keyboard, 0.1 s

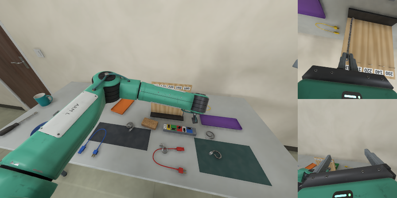R 450 94 270, -5 7 100, 99 -14 6, 110. L 236 416 499, 15 58 80, -98 0 18, 11. Base. Head 5 39. Camera 645, 0 63 78, 100 0 0

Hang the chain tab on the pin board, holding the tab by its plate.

L> x11
